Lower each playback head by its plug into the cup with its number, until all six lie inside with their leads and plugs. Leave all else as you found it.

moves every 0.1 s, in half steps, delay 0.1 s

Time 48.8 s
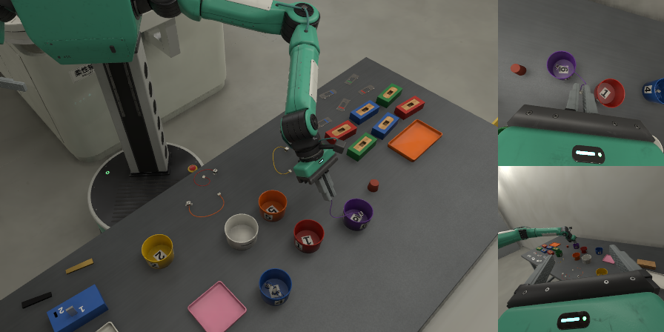C551 R371654415598508484484499401110e277722465 L555731408540583462431500427009e535671523

L574520497
L572524493e494508475
L566528491e492514468
L549536493
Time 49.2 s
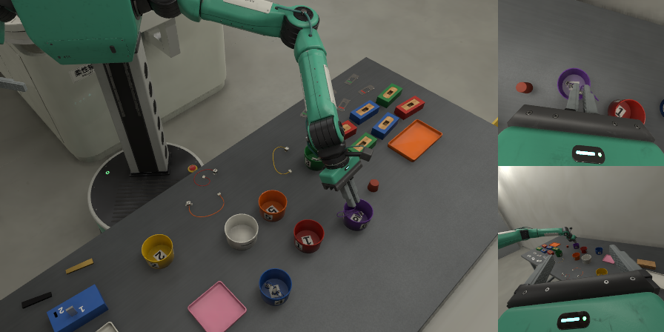C551 R371654415598508484484499401110e277722465 L570736407540584462431500427009e534672520

L530548498
L508548499
L493542499
L487530500
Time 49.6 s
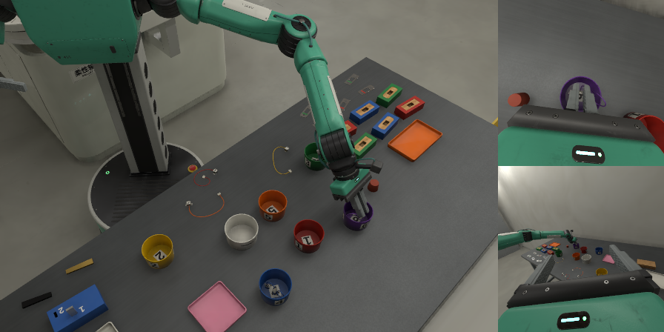C551 R371654415598508484484499401110e277722465 L575748406540583462432500427009e532677515

L494516501
L497506500
hold
hold
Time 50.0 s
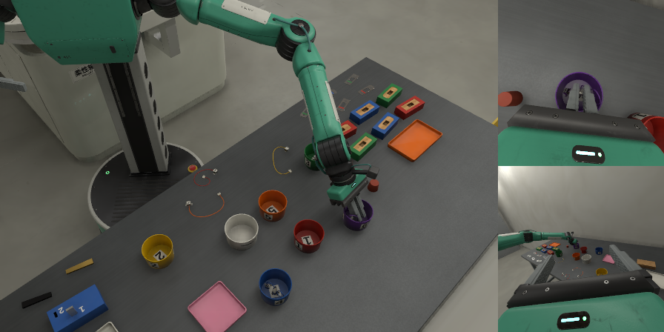C551 R371654415598508484484499401110e277722465 L574751405540583462432500427009e532678515

L498496503
hold
hold
hold
